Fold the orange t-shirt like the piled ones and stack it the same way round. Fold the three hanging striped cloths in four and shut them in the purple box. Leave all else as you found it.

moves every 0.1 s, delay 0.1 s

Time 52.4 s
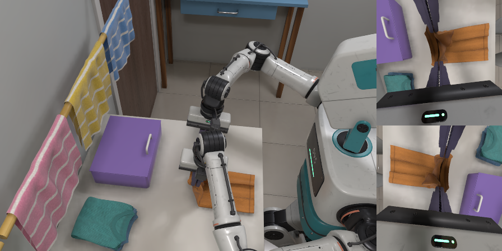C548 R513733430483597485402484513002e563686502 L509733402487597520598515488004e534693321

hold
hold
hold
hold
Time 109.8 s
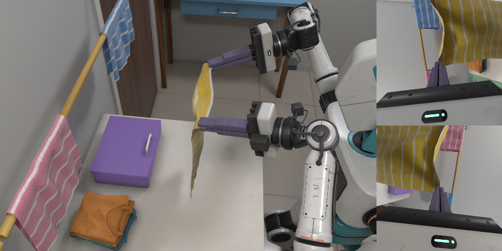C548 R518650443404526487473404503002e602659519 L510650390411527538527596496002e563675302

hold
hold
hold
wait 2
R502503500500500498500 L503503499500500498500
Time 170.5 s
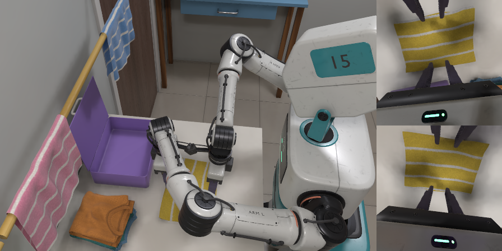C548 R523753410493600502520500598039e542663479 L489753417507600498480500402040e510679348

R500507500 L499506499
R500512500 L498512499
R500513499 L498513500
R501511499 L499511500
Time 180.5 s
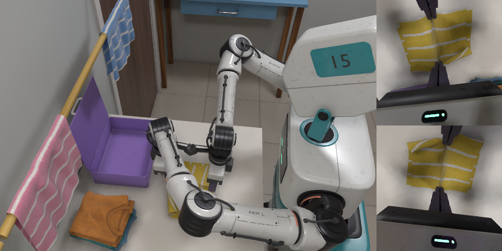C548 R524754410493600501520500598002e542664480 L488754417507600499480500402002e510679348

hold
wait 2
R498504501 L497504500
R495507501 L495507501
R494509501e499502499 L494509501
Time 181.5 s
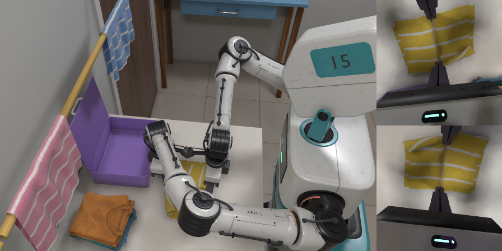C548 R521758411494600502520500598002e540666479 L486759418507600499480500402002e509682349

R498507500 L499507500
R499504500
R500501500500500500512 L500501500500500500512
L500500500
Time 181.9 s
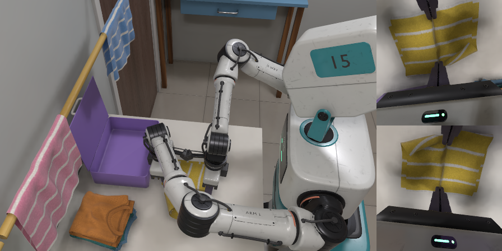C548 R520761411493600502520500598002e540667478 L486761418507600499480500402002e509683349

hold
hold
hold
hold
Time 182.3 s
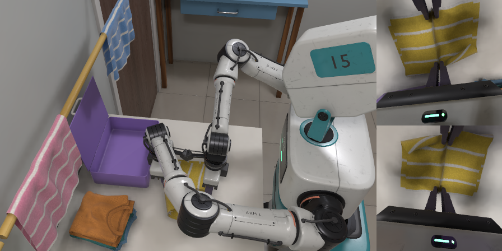C548 R521761411493600502520500598014e540667478 L485761418507600499480500402014e509684349

R500500500500500500514 L500500500500500500514
hold
R500500500500500500516 L500500500500500500516
hold
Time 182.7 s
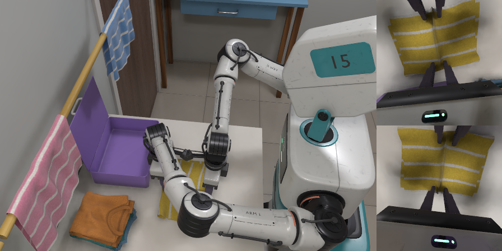C548 R521761411493600502520500598038e540667478 L485761418507600499481500402038e509684349

R500500500500500500518 L500500500500500500518
hold
hold
hold
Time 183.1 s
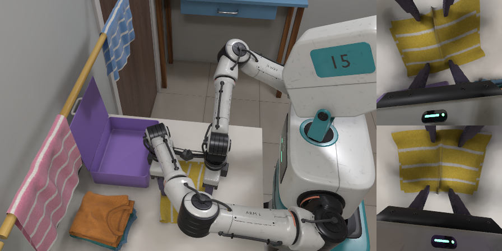C548 R521761411493600502520500598062e540667478 L485761418507600499481500402062e509684349

R500500500500500500520 L500499500500500500520
hold
R500499500
hold
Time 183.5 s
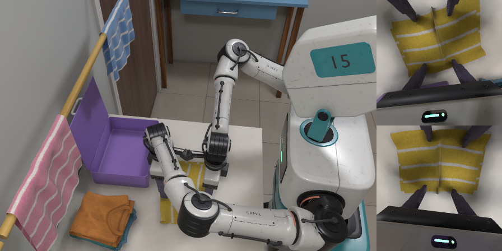C548 R521761411493600502520500598082e540667478 L485761418507600499481500402082e509683349

R500500500500500500522 L500500500500500500522
hold
R500500500
hold
R500500500500500500522 L500500500500500500522
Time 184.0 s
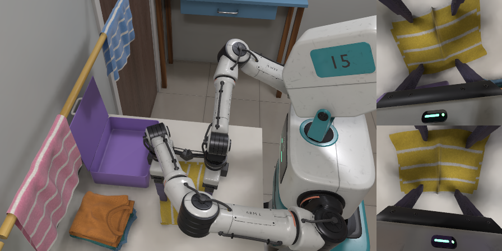C548 R521761411493600502520500598104e540667478 L485761418507600499481500402104e509683349

hold
hold
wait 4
R500499500 L500499500
R500497500 L500498500
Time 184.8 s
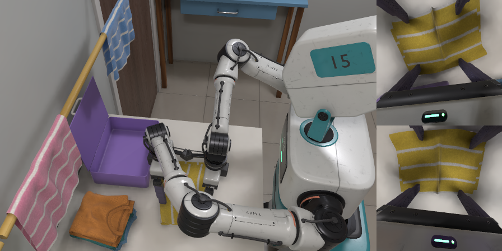C548 R521760411493600502519500598126e540667478 L485761418507600499481500402126e509683349

R500493500 L500493500
R500490500 L500489500
R500487501 L500487500
R500487500500500500460 L500488500500500500460
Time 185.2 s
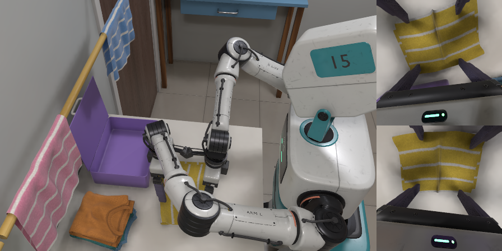C548 R521756411493600502520500598126e541666479 L485756418507600499480500402126e509682349

R500491500500500500460 L500491500500500500460e501493503
R500495500500500500460 L500494500500500499460
R500497500 L500497500500500500460
R500499500500500500460 L500499500500500500460
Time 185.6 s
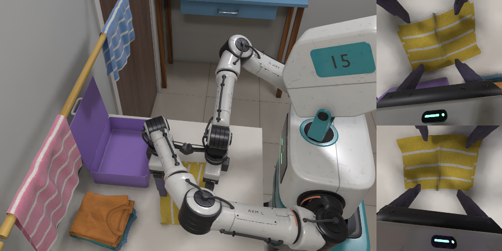C548 R521753411493600501519500598099e542664480 L486753418507600499480500402086e510680349

R500500500500500500460 L500500500500500500460
R500500500500500500466
hold
hold
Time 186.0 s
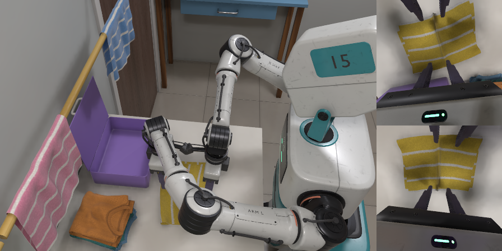C548 R521753411493600502519500598046e542664480 L486753418507600499480500402046e510680349

R499498491 L500498489
R498496481500499500500 L500496478500499500500
R498496477500498500500 L500496474500498500500
R498497479e498499480 L501497476
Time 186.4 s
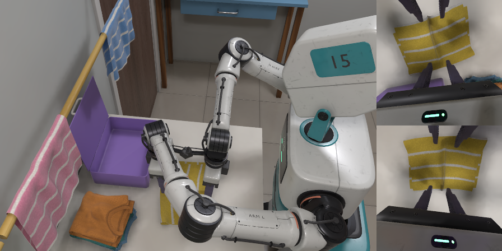C548 R520752404493600501518500598046e540665474 L485752410507600499482500402046e510679342

R498498480500499500500e499499481 L501498477499499500500
R498499480500498500500e498501481 L501499476500498500500e504496479
R499500479 L501500476500498499500e505496478
R499501479499499500500 L501501476
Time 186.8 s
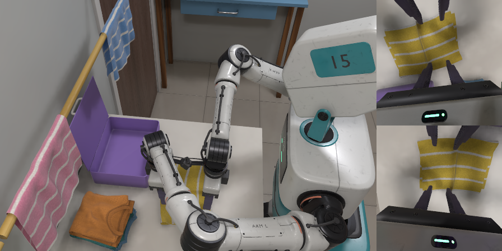C548 R519751395494600502516499599046e540665465 L486752400507600499484500401046e512678332

R498503480499498500500 L501503476500499500500
R498504480500498501503 L501503476500498500492
R498505480500498501500 L501504477499498500500
R498505482 L501505479
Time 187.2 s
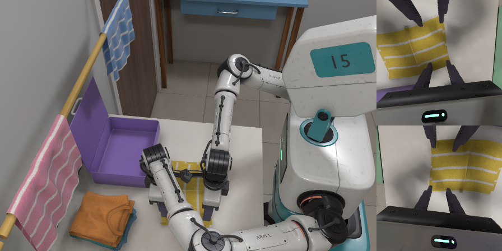C548 R518753385493600501513500599046e539668457 L486753388507600499487500401046e514679322

R499503489 L501504487500499500500
R500501496500500500503
L500500500
hold
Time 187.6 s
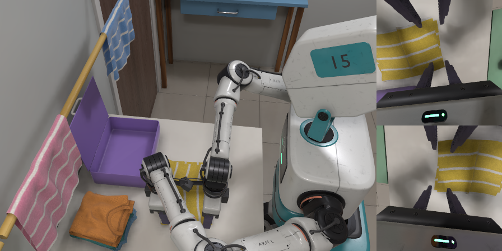C548 R518754383493600501513500599049e539669454 L486754386507600499488500401038e515680319

hold
hold
R501505501 L498506499
R502511500 L497511498
R501512500 L497512498e499502501
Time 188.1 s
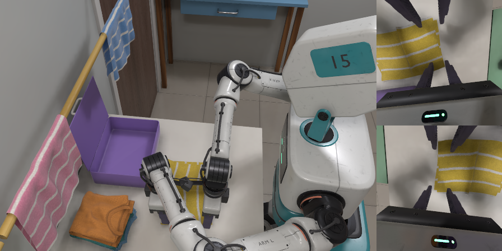C548 R519755383493600501513500599049e538670454 L486756385507600499488500401038e515681319

R501510500 L497509499
R501508500 L498507500
R501507500 L499507499
R500506500 L500506500
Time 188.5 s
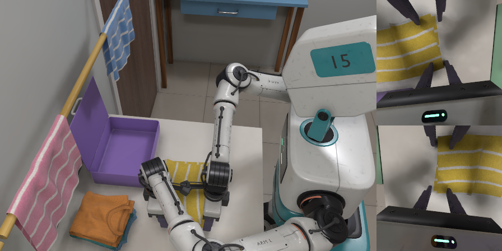C548 R519760383493600501513500599049e537672453 L485760385507600499487500401038e514682319

R500505500 L501505500
hold
R500501500500500500491 L500501500500500500494
L500501501
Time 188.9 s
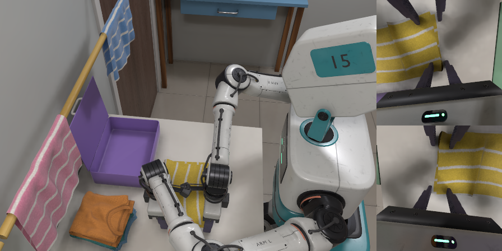C548 R519761383493600501513500599049e537673453 L485761385507600499488500401038e514682319

R500500501500500500483 L500501503499500499488
R500500502 L501501503
R500501503500500500490 L501501503500500500492
R500501503500500500490 L500501503
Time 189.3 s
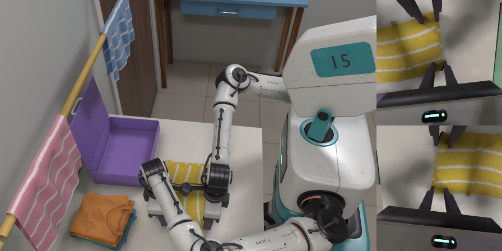C548 R519761384493600501513500599022e537672454 L485761386507600499488500401018e514682320

R500500502500500500493 L500501503500500500494
R500500502 L500501504
R500501502500500500494e501496502 L501501504500500500496
R500501503 L501501503
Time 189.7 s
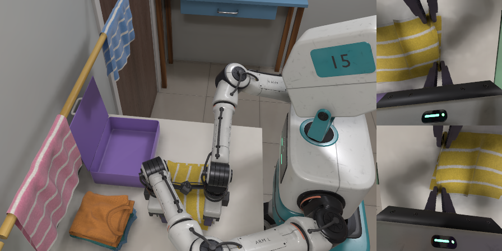C548 R519761385493600501513500599008e537672455 L485761387507600499488500401008e513682321

R500501503500500500495 L500501503
R500500502 L500501503
R500501502 L500501503
L500501502
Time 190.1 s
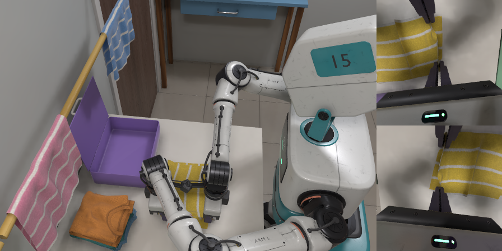C548 R519761386493600501513500599002e537671456 L486761389507600499488500401008e513682322

hold
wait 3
R500501501 L500501502 B499500501
R500501502 L500501503500501500500 B499500504
R500500503500501500500 L500501504 B500500508
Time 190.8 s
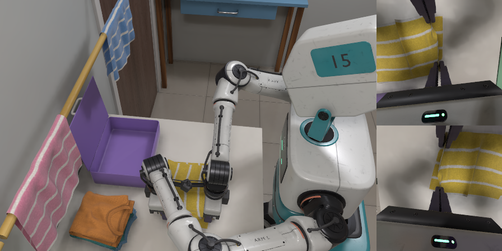C548 R519761386493600501513500599002e537671456 L486761389507600499488500401008e513682323

R499501504 L499501504500501500500 B501500512
R498501505500501500500 L499501506500502500500 B500500516
R499501506500502500500 L499501508500502500500 B500500518
R499501507500503500500 L499501510500502500500 B500500519
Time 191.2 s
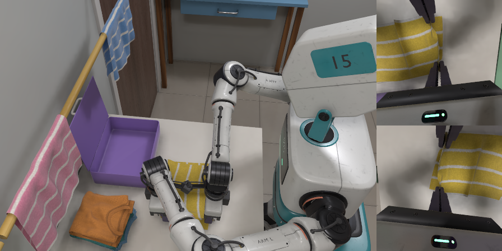C548 R520761384493600501510500599002e535671454 L486761387507600499489500401008e516682321

R498501509500503500500 L498501513500503500495 B500500520
R497501510500503500500 L498501514500504500500 B500500520
R498501511500504500500 L498501515500504500500 B500500518
R498501511500504499500 L497501515500503500500e496498515 B500500516
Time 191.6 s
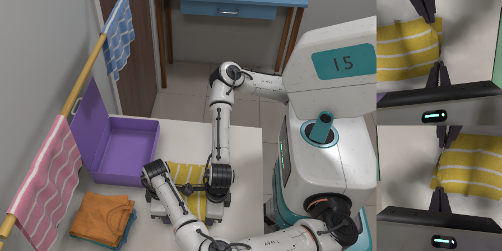C548 R520761383493600501509500600002e531670453 L486761385507600499491500400002e519683321

R498501510500503499500 L497501514500503500500 B500500513
R498501509500503500500 L498501512500503500500 B500500509
R498500508 L498501510500503500500
R498501507500502500500 L498501509
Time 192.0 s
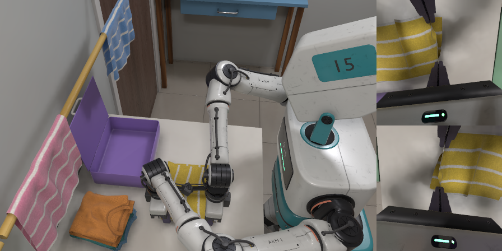C548 R520761384493600501511500599002e530669455 L486761386507600499489500401002e520683324

R498501505 L499501508500501500500
R499500503 L499501505
hold
hold
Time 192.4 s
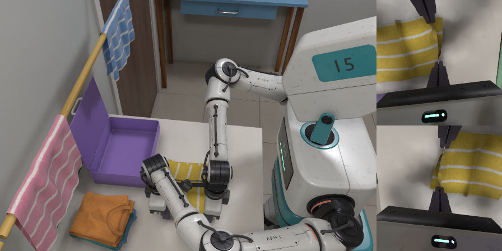C548 R519761386493600501512500599002e530669456 L486761389507600499488499401002e519683326

R500501500 L500501500
hold
hold
R500500500 L500500500
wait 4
R499500499500500498510
R498499497501501495524
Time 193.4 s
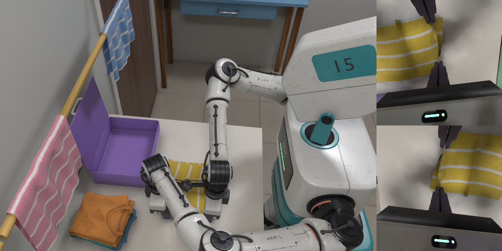C548 R519761386494600501512500599002e529670456 L486761389507600499488500401002e519683326

R498497495
R498496494502500499532
R497496493503500500500
R496497493503500500507
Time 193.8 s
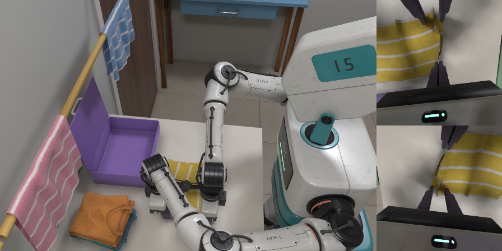C548 R518760384498600503513497599040e529671452 L486761389507600499488500401002e519683326

R495499495503500500500
R495501496503500500500
R496503498502500500500
R497505500502500500500
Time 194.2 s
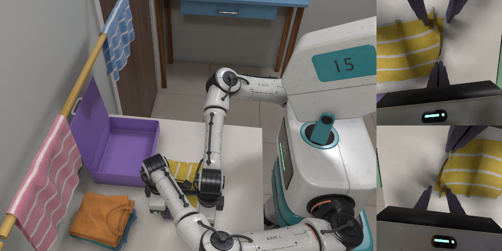C548 R516760381498600508513492599047e530673447 L486761389507600499488500401002e519683326

R498506500
R500505499
R500504500
R500504500500500500493
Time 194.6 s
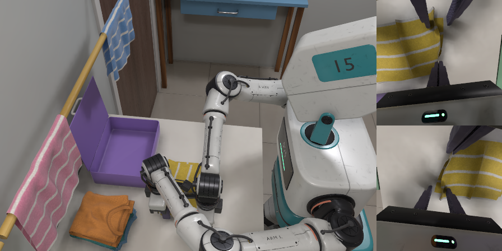C548 R516761381498600509513491599047e530673447 L486761389507600499488500401002e519683326

R500504501
R500504503501500500486
R501504504502500500500
R501503506503500500492
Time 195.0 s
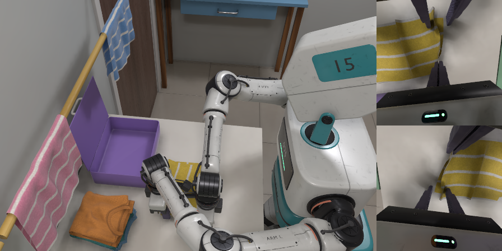C548 R516761381498600508513492599033e530674447 L486761389507600499488500401002e519683326

R501503508504500499500
R501503508504500499492
R501503507504500500500
R501503507504500500492
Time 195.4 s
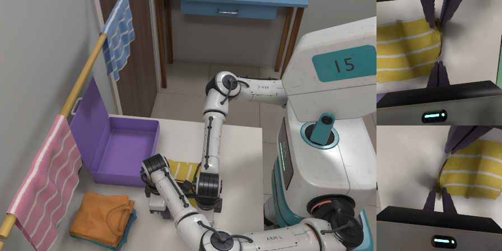C548 R516761383499599511513489599019e530674446 L486761389507600499488500401002e519683326

R501503508504500499500
R501502507504500499494
R501502507504500500494
R501502506
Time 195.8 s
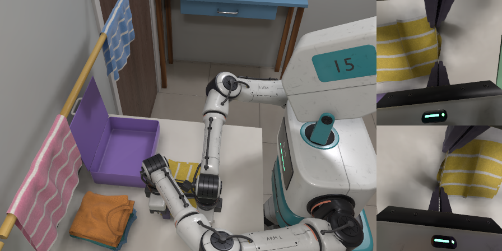C548 R516761385500599515513485598003e530674445 L486761389507600499488500401002e519683326

hold
hold
hold
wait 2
R500497504500500500500 L500496501
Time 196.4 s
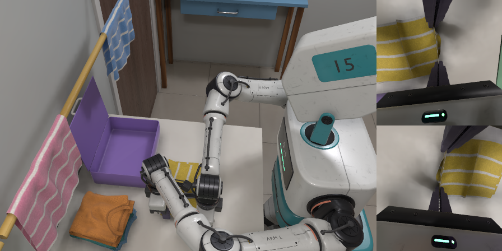C548 R516761385499599515513485598003e530673446 L486761389507600499488500401002e519683326

R501493505498499501500 L500492502
R501489504497499502500e502488511 L500489503500499500500
R501488503497499501500 L500489503
R500488504497498501500 L500488504500499500500
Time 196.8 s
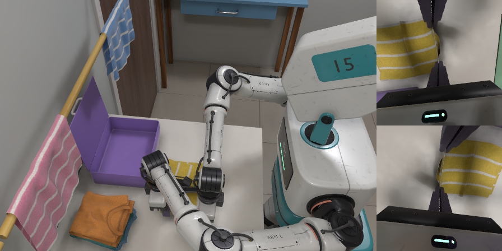C548 R517757387497599511512489599003e530669451 L486756390507600499489500401002e519681327

R500488505497498501500 L501488504500499500500
R501487506497498501500 L501487504500498500500
R501486507496497502500 L500487504500497501500
R501485508496495503500 L500486504500495502500
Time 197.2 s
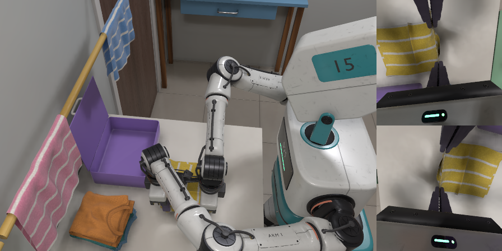C548 R517751390494600506508494599003e531666458 L486751392507600499492500400002e520679328

R501484510497493503500 L501485504501494502500
R501484511498492503500 L501484504501493502500e504488500
R501483512498492503500 L501483504501492503500
R502483513499491503500e507488519 L501483504500491503500
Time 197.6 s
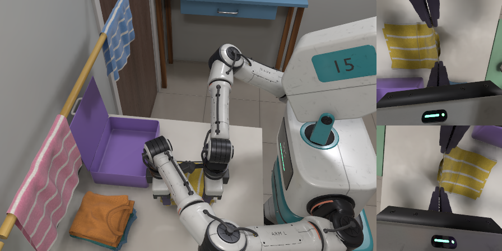C548 R517744395489599501497499600003e533662467 L487744394503600501503501400002e521674327

R501483514501491503500 L501483504501491503500
R501483515501491503500 L501483505501491503500
R501483515501491504500 L501483505501490504500
R500483515502490504500 L502483506502490504500
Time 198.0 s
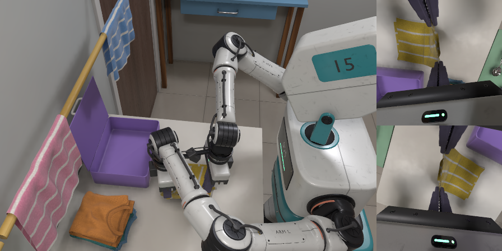C548 R518736401483599499483498598003e536657475 L487736396497600502517503402002e523669327

R499483516503490504500 L502483505502490505500
R498483517503489505500 L501483505502489505500
R498483519503488506500 L502482506503488505500
R498482520503488506500 L502482506503488506500e509484498
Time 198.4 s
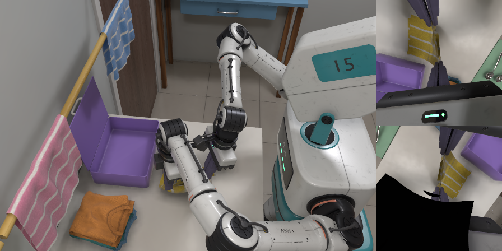C548 R517729409475597500466492594003e540654483 L488728398489599505533508406002e526665326

R497482519504488506500 L502482506503487507500
R496482520505487507500 L502482507504487507500
R495482520505487507500e514494519 L502483508505487507500
R495482520505488507500 L502483508505487507500
